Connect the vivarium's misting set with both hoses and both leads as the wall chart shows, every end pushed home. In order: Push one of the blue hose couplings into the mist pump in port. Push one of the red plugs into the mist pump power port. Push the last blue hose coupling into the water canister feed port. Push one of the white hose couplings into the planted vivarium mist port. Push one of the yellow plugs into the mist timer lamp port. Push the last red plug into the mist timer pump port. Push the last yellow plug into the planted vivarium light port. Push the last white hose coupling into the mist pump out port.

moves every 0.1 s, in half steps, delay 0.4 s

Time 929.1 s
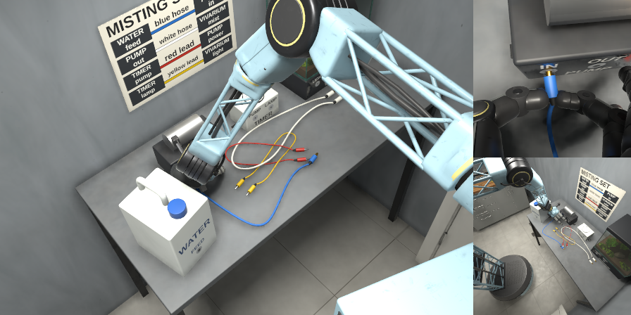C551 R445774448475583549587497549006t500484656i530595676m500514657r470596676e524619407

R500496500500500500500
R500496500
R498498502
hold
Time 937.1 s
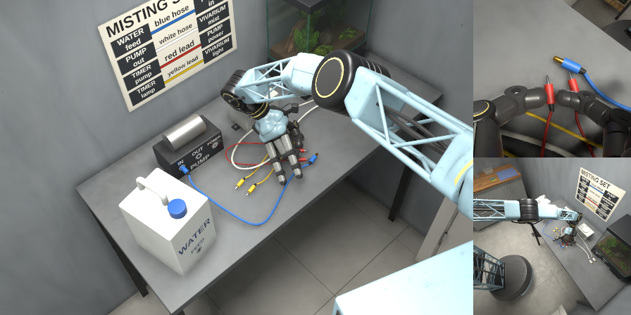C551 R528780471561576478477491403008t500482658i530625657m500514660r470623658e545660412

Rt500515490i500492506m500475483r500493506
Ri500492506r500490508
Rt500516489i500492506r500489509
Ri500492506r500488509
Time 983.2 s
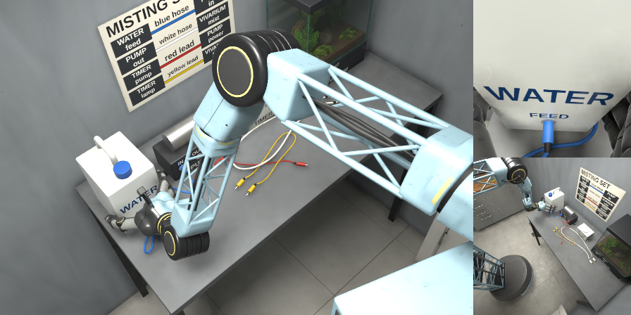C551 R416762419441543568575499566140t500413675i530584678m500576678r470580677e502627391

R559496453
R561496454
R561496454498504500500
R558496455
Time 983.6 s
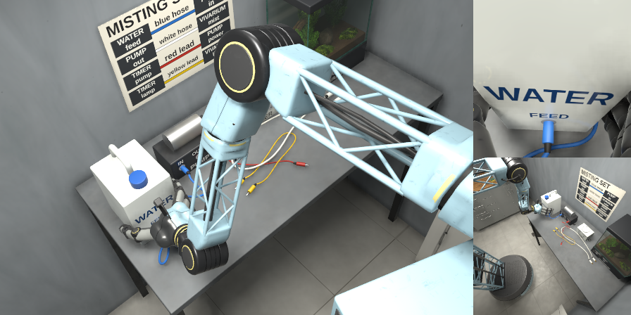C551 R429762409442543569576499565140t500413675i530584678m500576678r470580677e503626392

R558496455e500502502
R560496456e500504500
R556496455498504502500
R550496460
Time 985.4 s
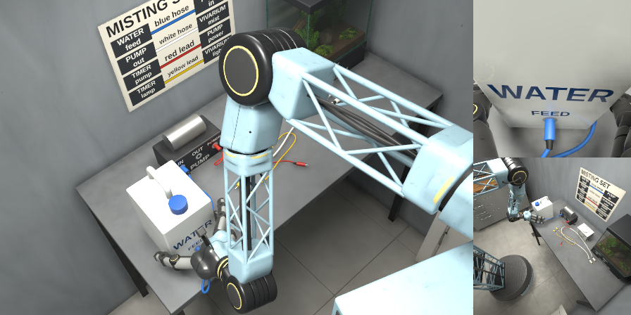C551 R453762391444543571578499562152t500407675i530614665m500586679r470616664e504628393

R515490484r500502498
R525484472
R533480459500498500500t500503502r500503497
R531480459t500501500
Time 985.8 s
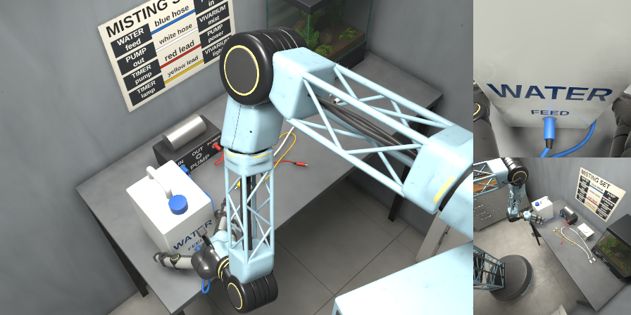C551 R453762391444543571578500562152t500405675i530624657m500591678r470623658e505628393

R524482466t500499499
R516490476502500500500t500499499
R508496489
hold
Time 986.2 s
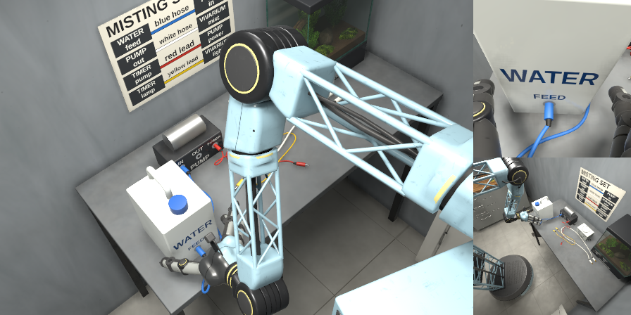C551 R459758384443543570578500563152t500408677i530625657m500591678r470623659e505628393

hold
hold
R525498506t500503500m500496500r500502498
R554496515t500507500m500493500e515496517
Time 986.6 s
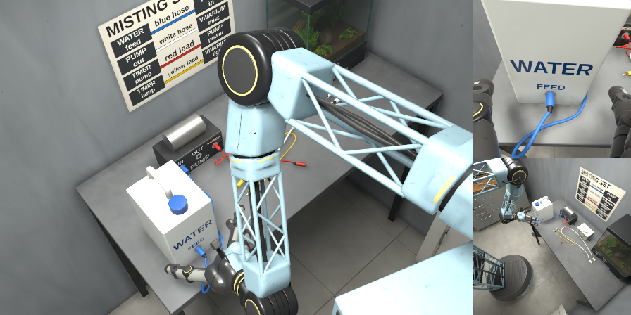C551 R462756380443543570577499563152t500408676i530625657m500591678r470623659e504628393

R580492532498508498500t500510500m500490500e532488528
R593488547495518495500t500511500m500490500e548484539
R597488559493524495500t500510499m500490499e561474545
R596490569493526495500t500508499m500490499
R590490578493528493500t500507500m500489500
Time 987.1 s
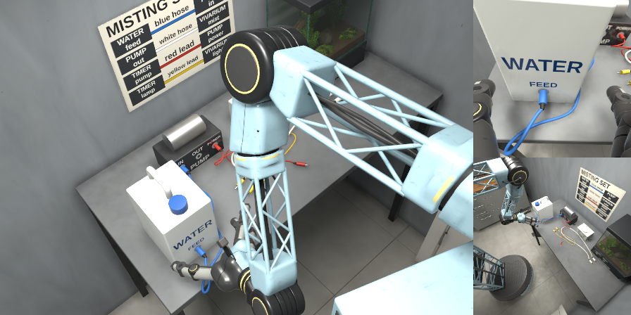C551 R467756382443543570577499563152t500411676i530625657m500587678r470622660e506628394

R585490584493528493500t500506500m500489500
R580490587493528495500t500507500m500489500
R578492591491528494500t500507500m500489500
R573494594491530494500t500508499m500488500
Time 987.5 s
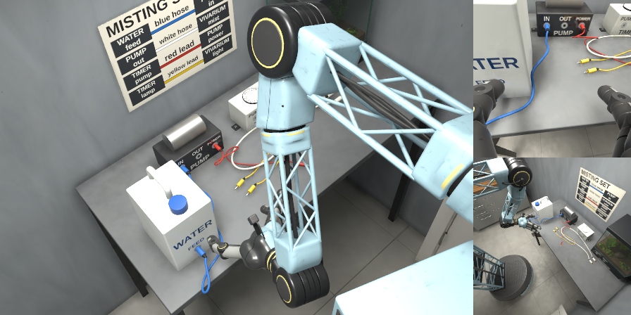C551 R488754394456548576586499550127t500423676i530625657m500573678r470622660e518622404

R571496595490530496500t500508499m500488500
R569498597490528496500t500509500m500488498e564452515
R566498601490528496500t500509500m500488493
R560500602489528496500t500509500m500488488
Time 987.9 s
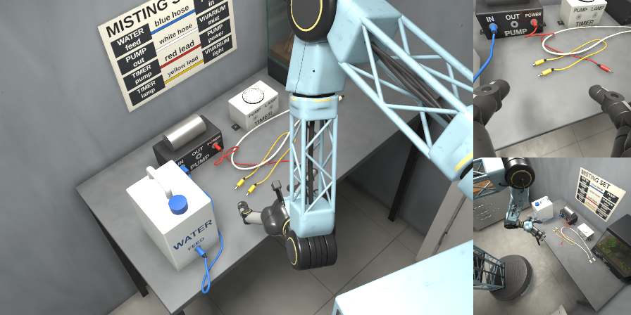C551 R506752413475554580595497532107t500430676i530625657m500560678r470622660e535613413

R557500605489530496500t500509500m500489484
R555502607488530498500t500509500m500490489
R550504608490530500500t500510497m500490494
R548506610490530500500t500511491m500490498
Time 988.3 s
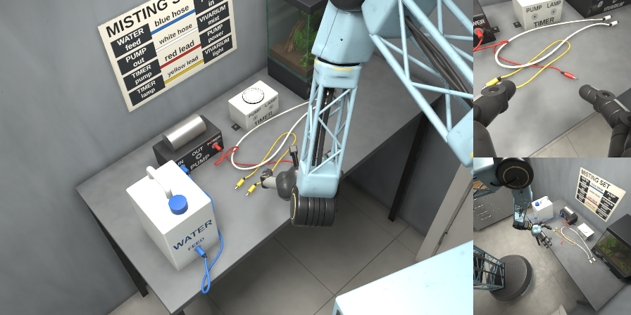C551 R521752435494560580599496511083t500439676i530625657m500545676r470622660e550604417

R544508611488528500500t500512486m500494499
R539510614488528500500t500511485m500494500
R533512615490530500500t500510489m500495500
R524514618489530502500t500508494
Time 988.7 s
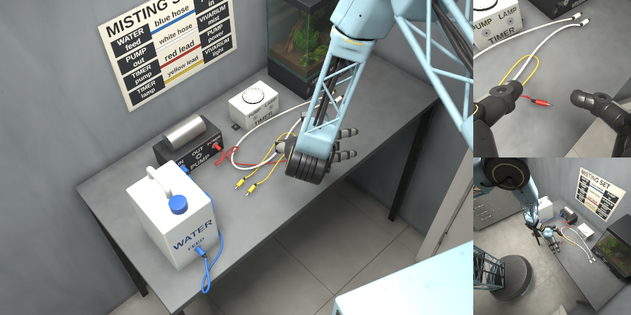C551 R533753458512566575599495488060t500449676i530625657m500532661r470622660e561598418

R514518616489530502500t500507498e508554512
R503522610491524503500t500506500e504566511
R495526601493520503500t500505501e496578510
R483524584496512501500t500506501
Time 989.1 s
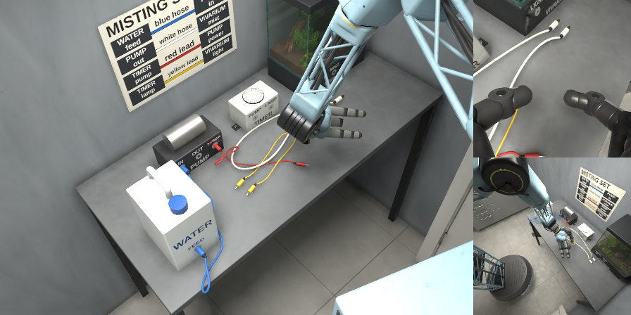C551 R542756483527571565594494467036t500464660i530625657m500524660r470622660e564600420

R477524563
R482518535t500501500m500498500
Rt500502499i500498502m500494498r500501499
Rt500501500i500500499m500499500r500503497
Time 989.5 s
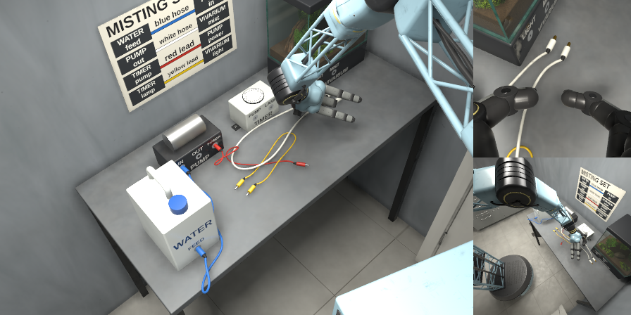C551 R542761510538576552586492449026t500472658i530625657m500521660r470622660e564618422

Rm500502500r500504496
R500500500t500501500i500502498m500503501
R500510512502498498500t500501500i500505496
R501524529502494498500i500505496r500503497
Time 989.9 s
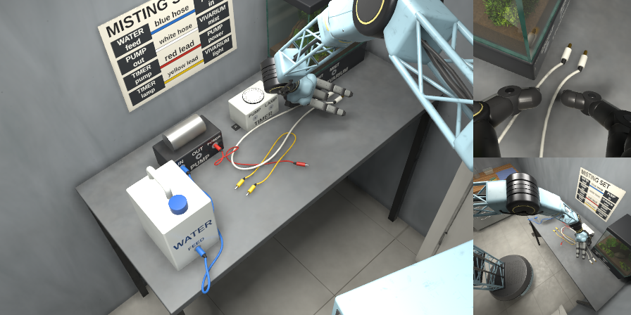C551 R539765516539577551585492448022t500475658i530624657m500520660r470621660e562624422

R502540533502492498500i500503497
R501548531502494498500
R499546518r500503497
R499540508i500503497
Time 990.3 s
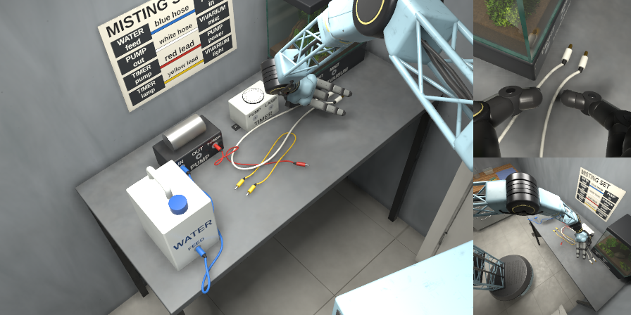C551 R539765517538576552586492449022t500476658i530622660m500521660r470621660e562625422

R500532502r500503497
R500528500r500503497
R500518500r500503497
Rr500506494
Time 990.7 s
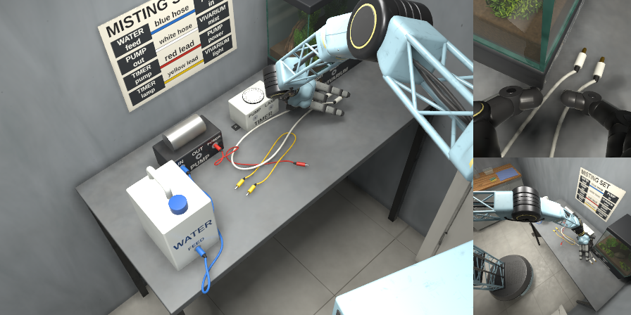C551 R539774523537575554587491452021t500476658i530622659m500521660r470620661e561638421

Rr500506494
Rr500507493
Rt500501500i500502498m500499500
Rt500504500m500496500r500505495
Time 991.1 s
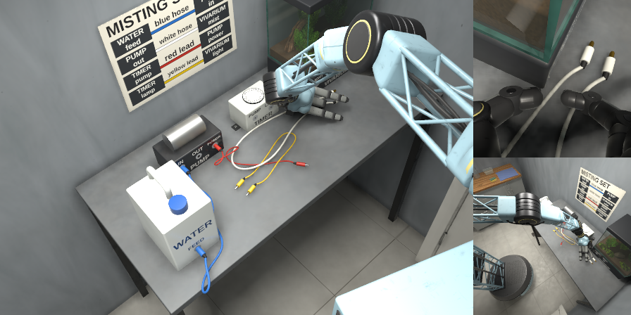C551 R539780524538575554587491452021t500476658i530622659m500521660r470619662e559644420

Rt500505500m500495500r500504496
Ri500503497m500495500
Rt500504500m500495500
Rt500503500m500495500
Rt500504500m500495500
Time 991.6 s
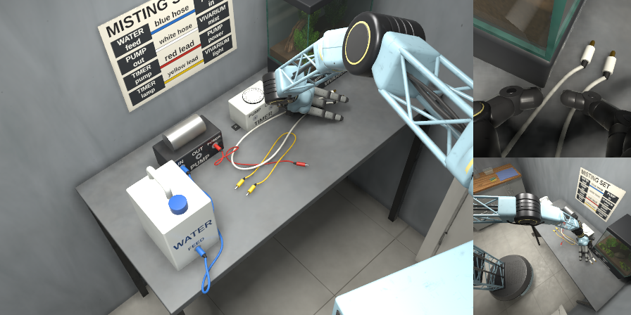C551 R539780524538575554588490453018t500478658i530621660m500519660r470621660e559644420

Rt500504500m500495500
Rt500504500m500495500
Rt500504500m500495500
Rt500505500m500495500
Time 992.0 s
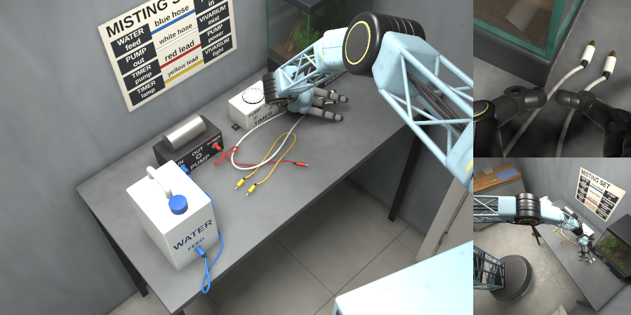C551 R539780524538575554588490453009t500482658i530621661m500514660r470621660e559644420

Rt500505500m500495500
Rt500505499
Rt500505499
Rt500506499
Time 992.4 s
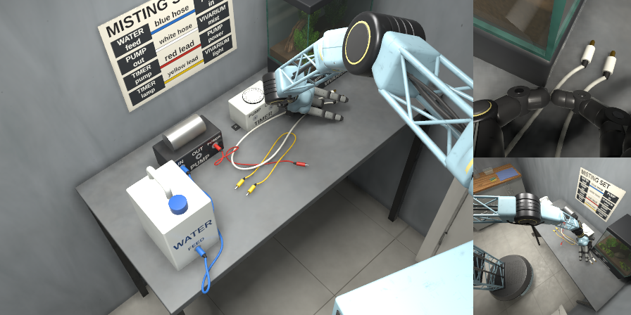C551 R539780524538575554588490453000t500486658i530621661m500508660r470621660e559644420

hold
R502498498t500506499m500496498
R507488495t500502498
R510478492t500507494i500502499m500486491r500502499
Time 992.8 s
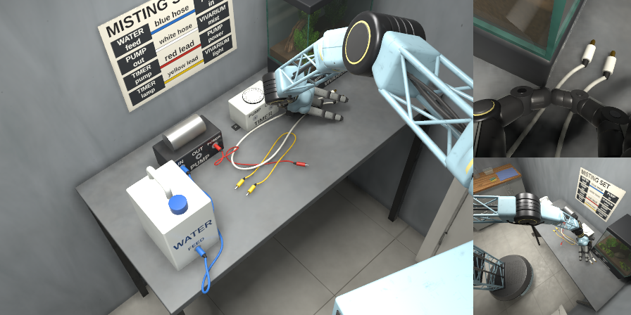C551 R539780524538575554588490453000t500488659i530621661m500507662r470621660e559644420

R510470488t500512490i500498502m500477484r500498501
R508476489t500516489i500494505m500473481r500494504
Ri500492506r500492506
R502498500t500505497m500492494r500492506
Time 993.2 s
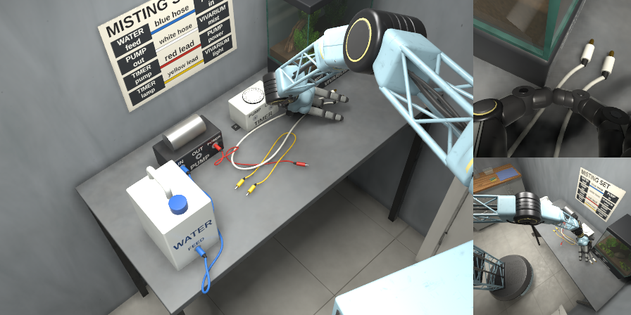C551 R540779523537575555588491453000t500490660i530621661m500508663r470620661e560642421

Ri500498501m500494495r500492505
Rt500504497i500493505r500492505
Rt500506496i500492505m500490493r500492505
Rt500504497i500492505m500491494r500492505
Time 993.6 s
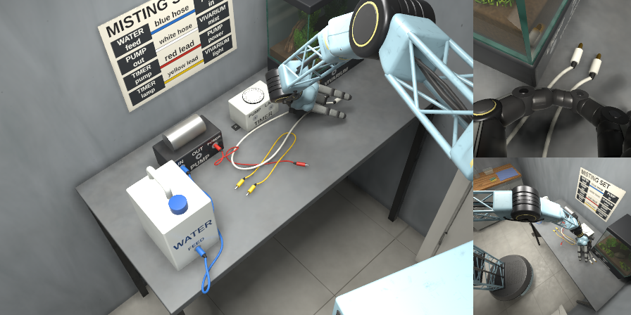C551 R541774521537575555588492453000t500490658i530616664m500507661r470616664e562635422

Rt500502498i500493504m500495496r500492504
Rt500498499i500501500m500499498r500499500
Rt500490500i500511493m500509499r500513492
Rt500484501i500514490m500516500r500519488
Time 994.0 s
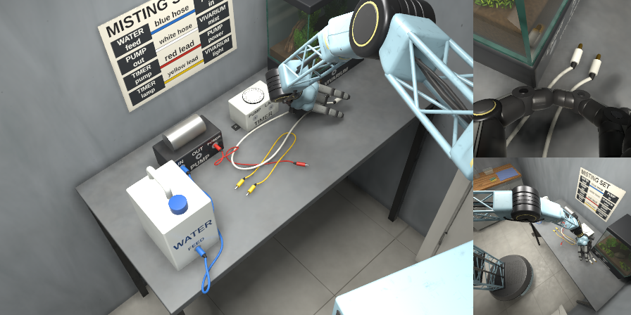C551 R541774521537575555588492452000t500490658i530609669m500508661r470606670e562635422

Rt500485501i500511491m500516501r500516489
R500500500t500490500i500510492m500510500r500514489
Ri500509493
Rt500499500m500500499
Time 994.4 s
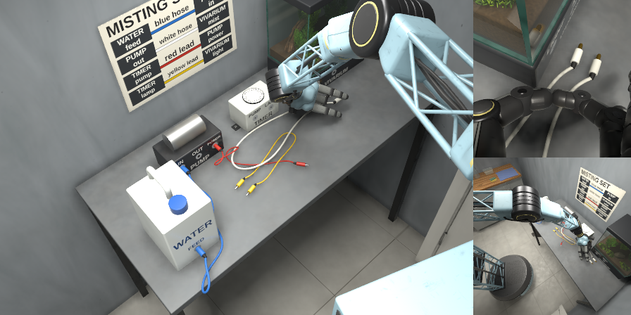C551 R541774521537575555588492452003t500486657i530610669m500512660r470607670e562635422

Rm500499500
hold
Rt500501500
R495500503
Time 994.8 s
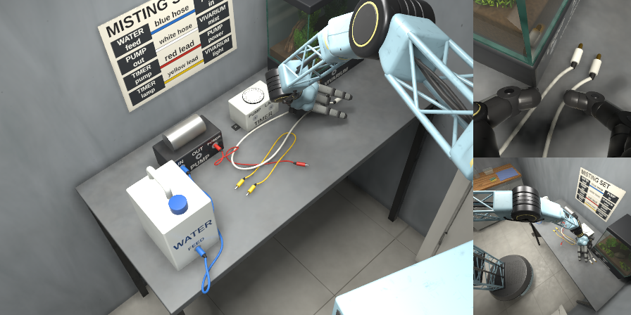C551 R541774521537575555588492452027t500474657i530624658m500524660r470624657e562636422

R490502508t500501500m500499500
R488504510t500501500
R488508510500500502500
R493514507
R498522502
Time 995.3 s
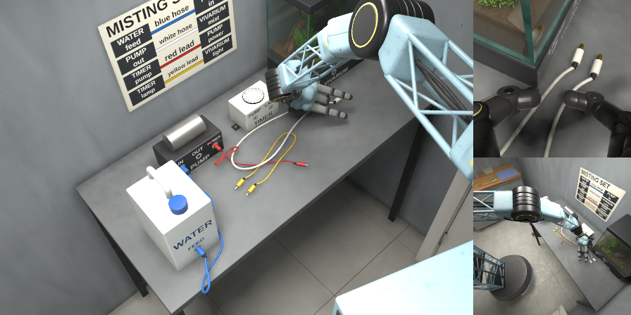C551 R540775522537575555588492452026t500474658i530623658m500523660r470625657e561637421

R503520496
R508516489
R518510481
R523504473
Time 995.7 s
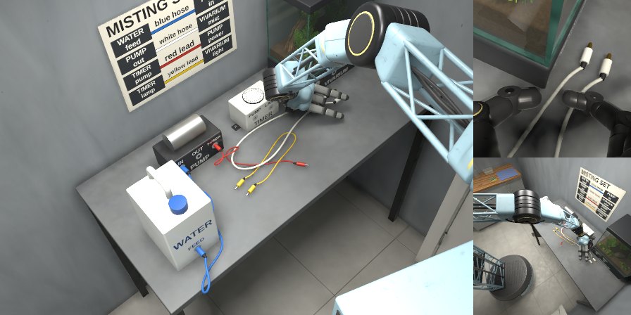C551 R539778524537576554588492452025t500475658i530623658m500523660r470625657e560642421

R528500468502506500500
R532500465502514500500
R535502461500518500500r500499501
R537500460500520500500
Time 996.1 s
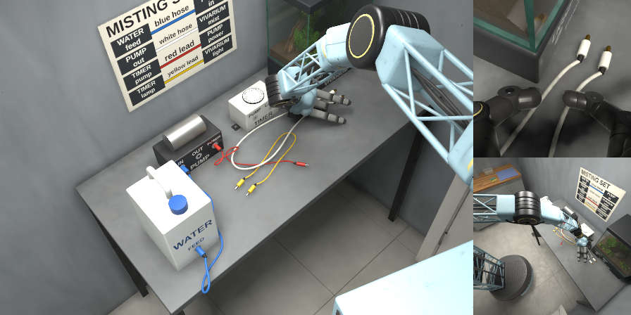C551 R541780521536575555588492452025t500475658i530623658m500523660r470625656e561641421

R535498461500520502500
R532494467500518500500
R524480480500516500500
R515462494500514498500
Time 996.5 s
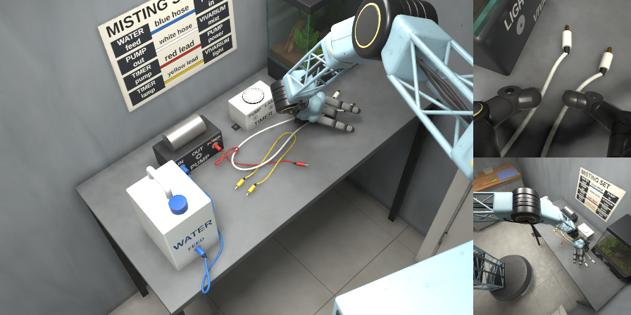C551 R548780513542575551583492444025t500475658i530623658m500523660r470625656e563636422

R513456504501518496500
R521464508501528492500
R525470510502532490500
R525474510500534490500
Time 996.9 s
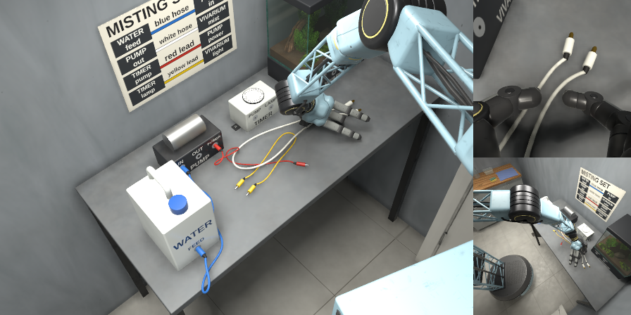C551 R555777507548575546575493434025t500475658i530623658m500523660r470624657e566632423

R523474508499530492500
R521478508499526492500
R513486504501516494500
hold
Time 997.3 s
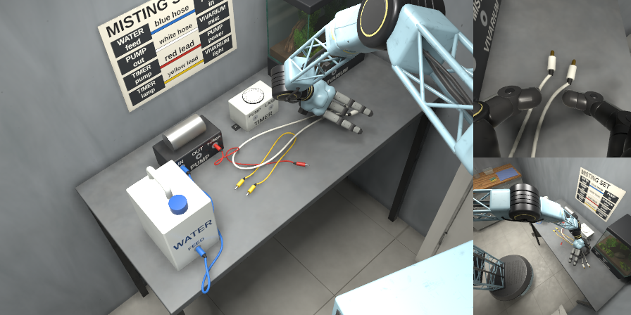C551 R559769509560572536560490421025t500475658i530623658m500523660r470624657e565631423

hold
R502500500
hold
hold
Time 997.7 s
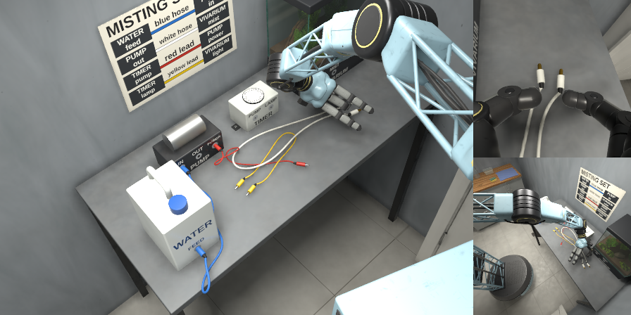C551 R563765510568569526546488412025t500475658i530623658m500523660r470624657e563637422

R507508505500494500500
R516518513500486500500
R527528519500476500500
R531534522500470500500
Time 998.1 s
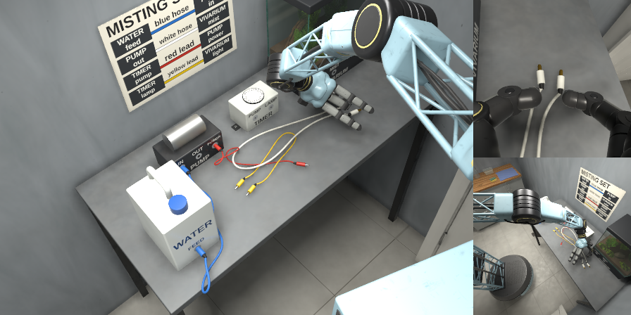C551 R563765510568569526546488412025t500475658i530623658m500523660r470624657e563637422

R531536522500470500500
R527534521500472502500
R518530513500480502500
R511526506500488500500
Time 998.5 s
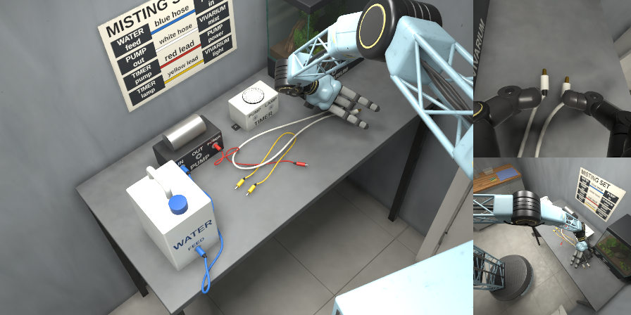C551 R568771514563569536559487421025t500475658i530623658m500523660r470624657e567638422

R504524503
R500520502
R500510500
hold
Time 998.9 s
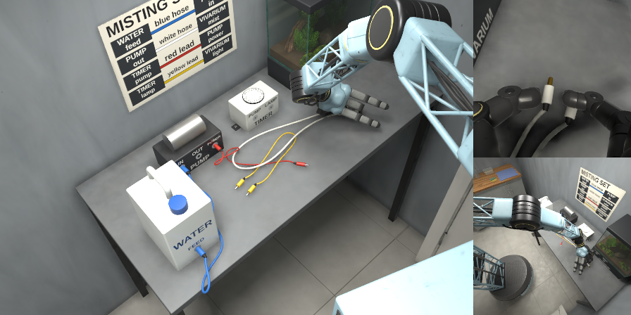C551 R572778517557569545571487430025t500475658i530623658m500523660r470624657e570640423

Rm500500501
hold
hold
Rt500502500m500499501
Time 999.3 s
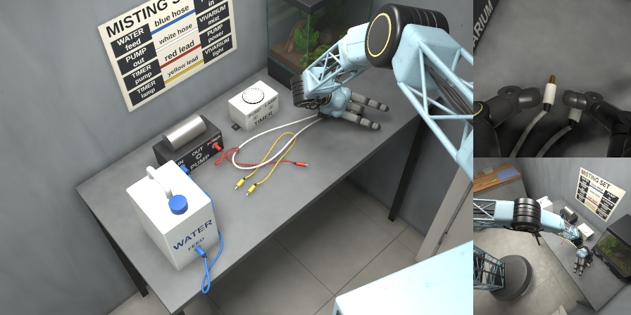C551 R572780518557569545571487431024t500475658i530623658m500522659r470624657e570642422

Rt500505500m500496501
hold
R500506498t500504500m500495500
Rt500503500m500495500
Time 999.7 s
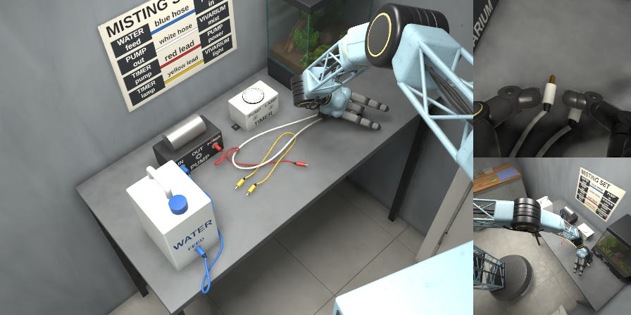C551 R572780518557569545571487431024t500475658i530623658m500522660r470624657e570642422

Rt500503500m500495500
Rt500503500m500496500
Rt500504500m500496501
Rt500499499m500500501
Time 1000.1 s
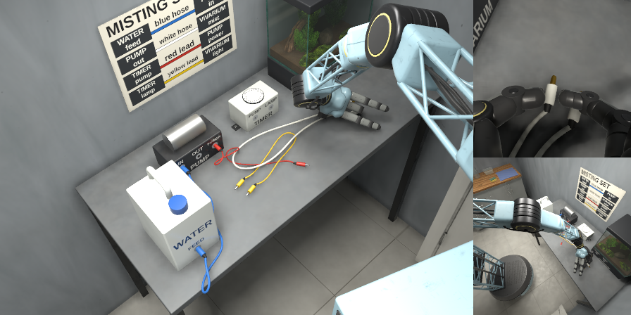C551 R572780518557569545571487431014t500480658i530623658m500517660r470624657e570642422

Rt500504497i500499500m500492496r500497502
Rt500509494i500496503m500484490r500493506
Rt500513492i500493506m500479485r500493506
Ri500493505m500479486r500492506
